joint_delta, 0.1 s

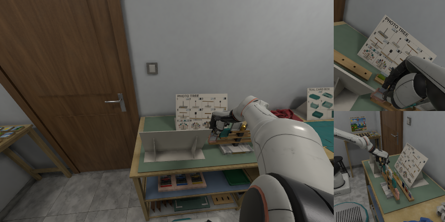R joints 35 -12 118 17 51 -62, 508 -191 163, 4 1 -100, 100 -5 4, 1, tips 21 54 176, 34 75 178, 9 77 178, -14 61 79, -31 59 72. Torso joints 387. Base. Camera 30 148 635, 84 -8 -53, -9 -100 0

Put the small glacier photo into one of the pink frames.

R500497485486518508513t500492500i500509500m500509500r500499502l500499502
